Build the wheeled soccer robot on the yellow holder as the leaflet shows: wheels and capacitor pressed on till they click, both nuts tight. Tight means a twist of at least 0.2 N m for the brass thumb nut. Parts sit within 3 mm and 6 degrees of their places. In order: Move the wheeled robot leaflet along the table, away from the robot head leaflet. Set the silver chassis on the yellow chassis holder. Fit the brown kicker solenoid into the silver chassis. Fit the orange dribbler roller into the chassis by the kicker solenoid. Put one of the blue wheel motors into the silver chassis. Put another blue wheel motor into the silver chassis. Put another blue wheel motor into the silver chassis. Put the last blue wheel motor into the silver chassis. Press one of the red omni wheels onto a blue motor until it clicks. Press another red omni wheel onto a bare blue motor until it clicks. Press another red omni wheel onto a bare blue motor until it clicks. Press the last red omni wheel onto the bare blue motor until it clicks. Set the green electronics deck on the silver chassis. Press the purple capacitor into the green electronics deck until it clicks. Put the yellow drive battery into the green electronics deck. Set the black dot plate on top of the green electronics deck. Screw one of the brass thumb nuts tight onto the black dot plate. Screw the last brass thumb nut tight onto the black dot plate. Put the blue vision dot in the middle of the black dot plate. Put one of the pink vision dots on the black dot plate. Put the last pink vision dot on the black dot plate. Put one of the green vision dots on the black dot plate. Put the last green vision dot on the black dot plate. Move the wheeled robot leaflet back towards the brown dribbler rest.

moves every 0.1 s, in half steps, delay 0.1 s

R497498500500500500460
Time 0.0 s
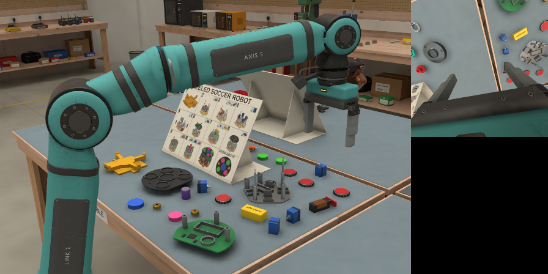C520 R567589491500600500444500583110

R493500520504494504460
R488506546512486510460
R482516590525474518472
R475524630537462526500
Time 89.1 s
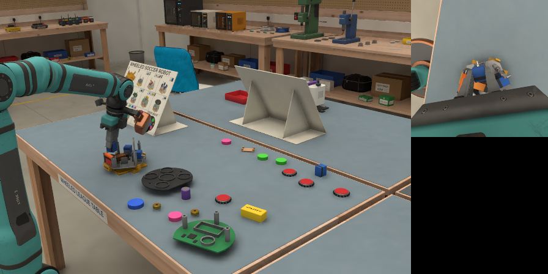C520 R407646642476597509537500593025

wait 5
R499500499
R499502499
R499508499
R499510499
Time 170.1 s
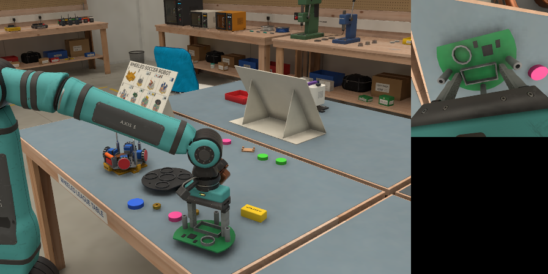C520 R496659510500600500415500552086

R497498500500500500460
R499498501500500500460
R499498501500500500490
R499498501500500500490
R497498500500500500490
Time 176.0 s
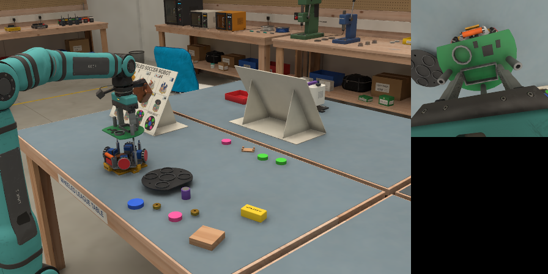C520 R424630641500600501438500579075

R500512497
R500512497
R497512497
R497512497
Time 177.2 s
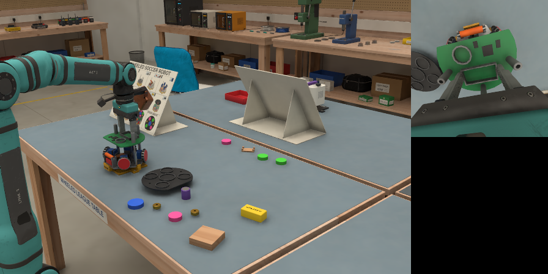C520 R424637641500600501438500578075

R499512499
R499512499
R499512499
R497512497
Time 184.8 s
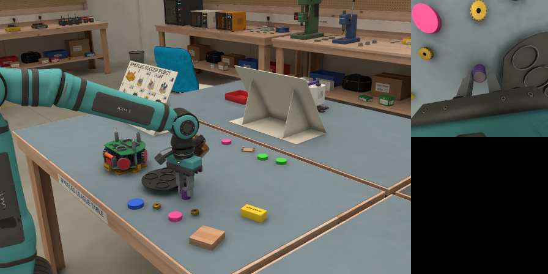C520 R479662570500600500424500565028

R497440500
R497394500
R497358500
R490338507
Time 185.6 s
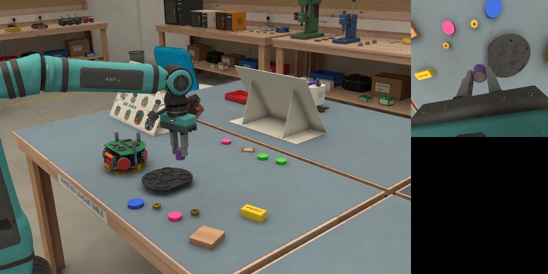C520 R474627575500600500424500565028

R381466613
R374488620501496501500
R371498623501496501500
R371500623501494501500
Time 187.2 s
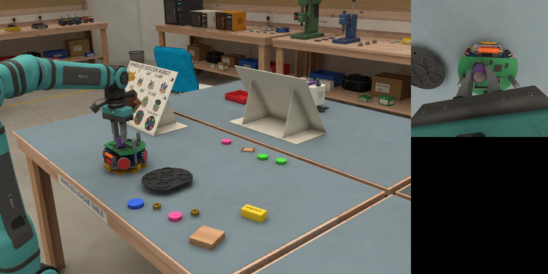C520 R419638630500600500420500560028

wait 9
R499498496
R497500494
R497504494500502500500
R499508496
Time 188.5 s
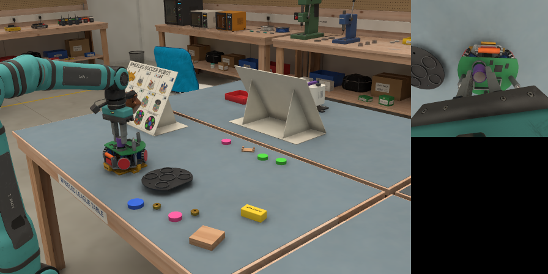C520 R419638630500600500420500560028

R499512496
R500514497
R499514499
R499514499
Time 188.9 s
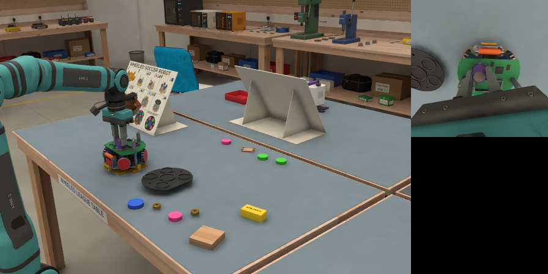C520 R419640629500600500420500560028

R497516497
R497518497
R497520497
hold
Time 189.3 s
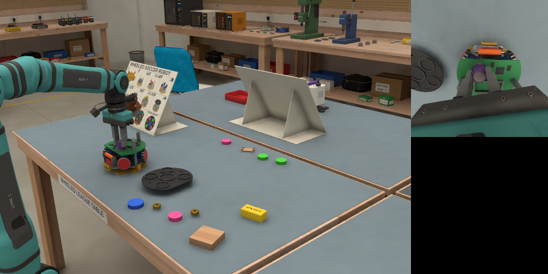C520 R419641629500600500420500560028

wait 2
R497506497
R499500499
R499498499
R499498499499500501510
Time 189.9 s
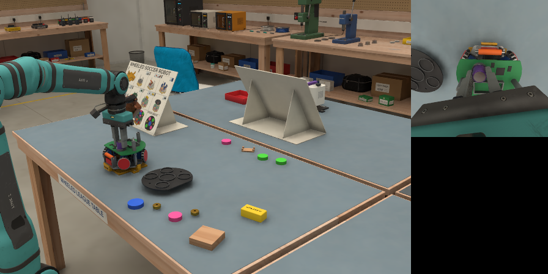C520 R419642629501600501420500560028

hold
hold
hold
R500494497
R500480497
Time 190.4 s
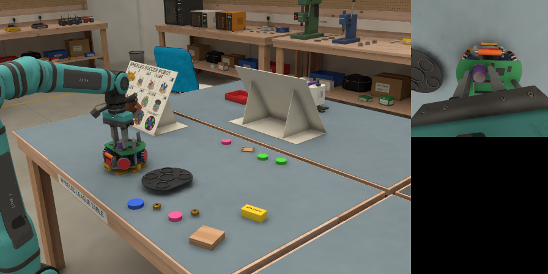C520 R419642629500600500420500560038

R500464497
R500444497
R506434492
R528434474
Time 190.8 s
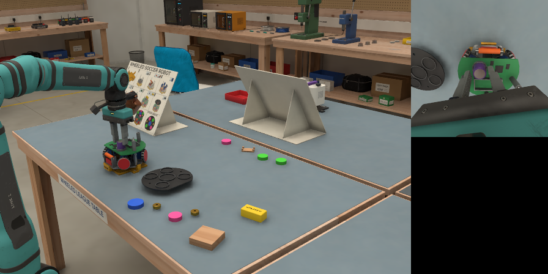C520 R419638629500600500420500560038

R553444452
R586468428
R605488410
R619506399
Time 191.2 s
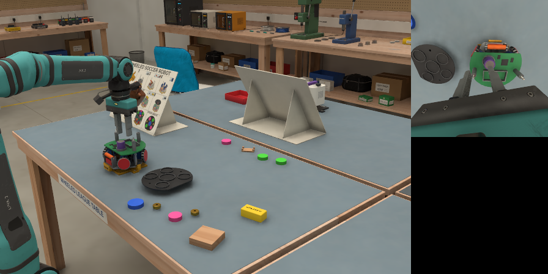C520 R426629623500600500420500560038

R627514393499500499540
R628518391499502499540
R630518390499502499535
R630520390
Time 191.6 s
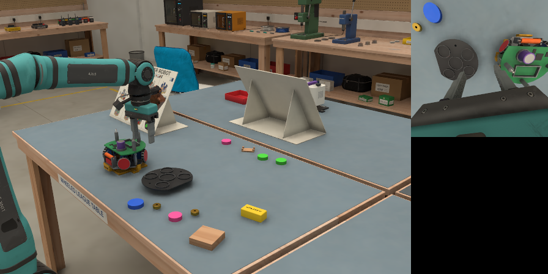C520 R446630607499600500420499561074

R630520390
R630520390
R630520390
R630518390
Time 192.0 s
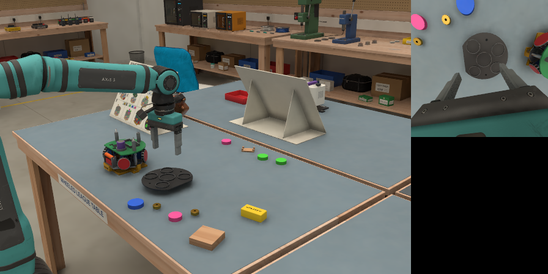C520 R466633589499600501421499561087

R630518390
R630518390
R628520391
R628520391499502499500
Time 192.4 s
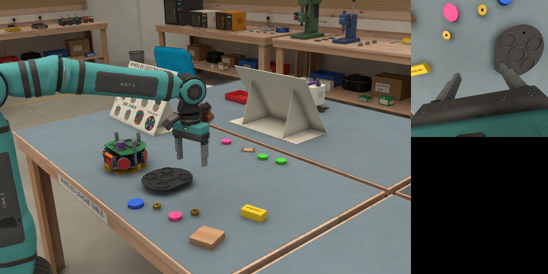C520 R487637571499600501421499561087

R628520391
R630520390
R628522391
R621528398
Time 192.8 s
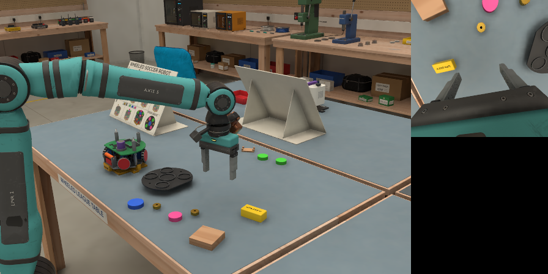C520 R508640554499600501421499562087

R609536409
R580542433
R550544457
R522532480
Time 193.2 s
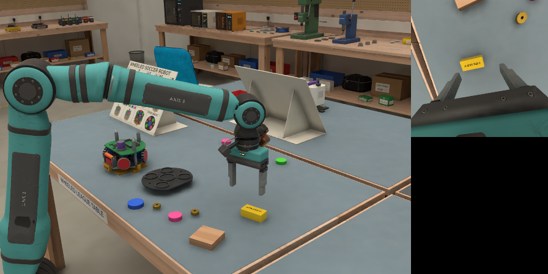C520 R526645538499600501421499562087

hold
R501504499
hold
hold
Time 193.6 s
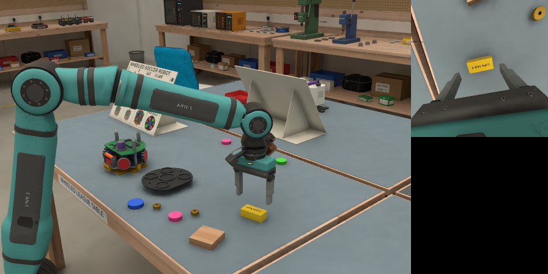C520 R529650535499600500421499562087

hold
hold
R497496503
hold
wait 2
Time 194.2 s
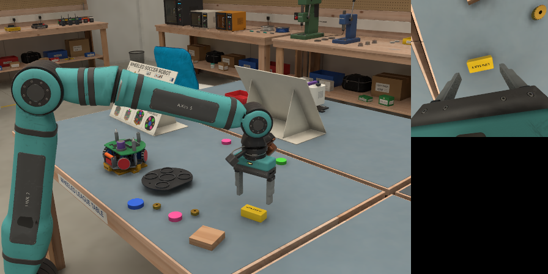C520 R529650536500600500421500562087

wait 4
R496516501
R497534503
R496552504
R497558503
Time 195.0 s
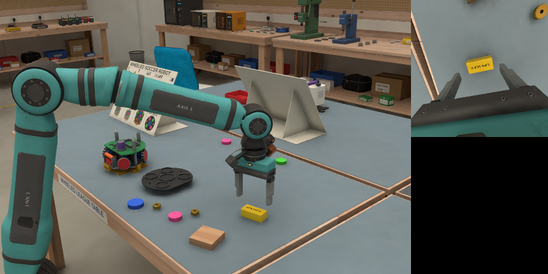C520 R529652536500600500421500562087

R496550501
R497538500
R497522500
hold
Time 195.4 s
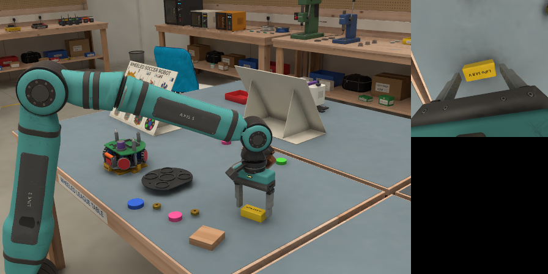C520 R529661536499600500421500562087

hold
R499498501499500499460
R499498501499500499460
R499496501499500499460
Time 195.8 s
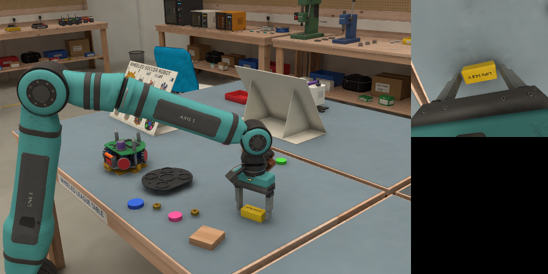C520 R529662536500600500421500562075

R497496500500500500490
R497498500500500500490
R497498500500500500490
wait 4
R493472504500502500500
R484448515
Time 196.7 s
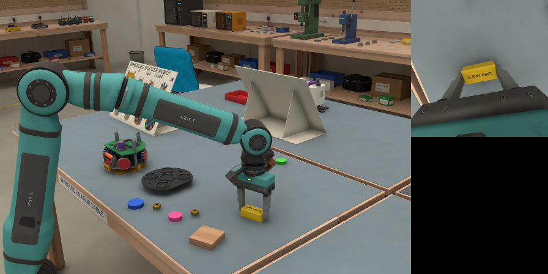C520 R529662536500600500421500562069

R455428543500504500500
R424426571500504500500
R399438597500506500500
R386448609500506500500
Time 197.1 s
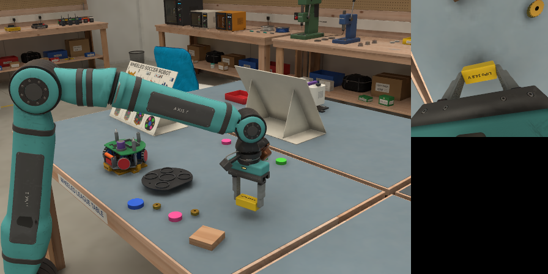C520 R524654542500600500423500563069

R381458613501506499500
R378460616500506500500
R378462616501508501500
R378462616501508501500
